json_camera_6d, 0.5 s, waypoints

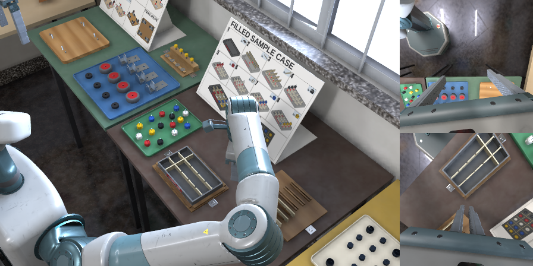R 104 118 1271, 0 67 74, 24 -72 65, 15. L -600 -330 1414, 1 68 74, -70 -52 49, 128. Base. Camera 1093, -1 -68 -74
{"right": {"position": [0.104, 0.118, 1.271], "rotation": [-0.970, -0.179, 0.166, 0.244, -0.720, 0.649], "gripper": 0.015}, "left": {"position": [-0.600, -0.330, 1.414], "rotation": [-0.714, 0.518, -0.471, -0.700, -0.522, 0.488], "gripper": 0.128}, "base": [0.000, 0.000, 0.000]}

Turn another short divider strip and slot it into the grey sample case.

{"right": {"position": [0.233, 0.174, 1.236], "rotation": [-0.613, -0.583, 0.534, 0.790, -0.457, 0.408], "gripper": 0.015}, "left": {"position": [-0.600, -0.330, 1.415], "rotation": [-0.714, 0.518, -0.470, -0.700, -0.523, 0.487], "gripper": 0.128}, "base": [0.000, 0.000, 0.000]}
